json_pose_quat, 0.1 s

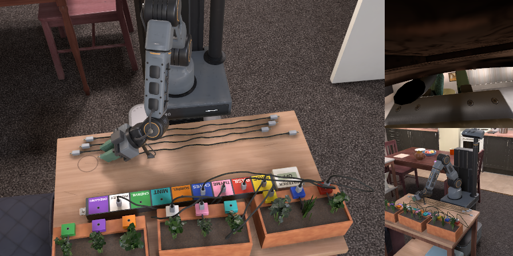R 412 -245 782, 4 -84 -54, 100 5 0, 24. Base. Camera 1196 -68 1886, -61 7 -79, 11 99 0
{"arm": {"position": [0.412, -0.245, 0.782], "rotation": [0.346, 0.604, 0.637, -0.330], "gripper": 0.024}, "base": [0.000, 0.000, 0.000]}

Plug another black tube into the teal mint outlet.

{"arm": {"position": [0.411, -0.245, 0.779], "rotation": [0.347, 0.601, 0.640, -0.329]}}
